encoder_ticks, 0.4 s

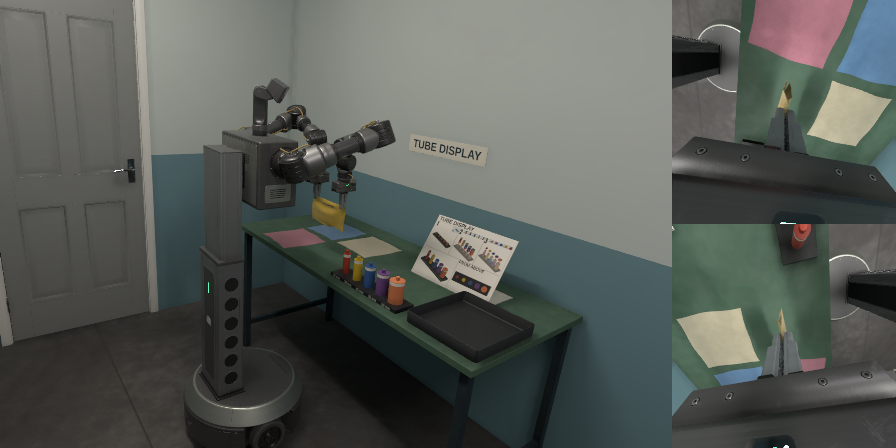R joints 112 16 -108 122 -69 12 103, 425 -112 1083, 0 0 -100, -100 -3 0, 3. L joints 112 14 -108 122 -68 12 108, 420 97 1082, 0 0 -100, 100 3 0, 3. Torso joints 826. Base. Camera -842 -1748 1636, 58 76 -30, 81 -58 7
3326,2234,816,3437,1267,2183,3218,3,3326,2202,818,3432,1272,2184,3282,3,826,0,0,2048

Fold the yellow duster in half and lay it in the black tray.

3326,2233,816,3438,1266,2184,3219,5,3327,2203,819,3434,1272,2184,3284,3,826,0,0,2048
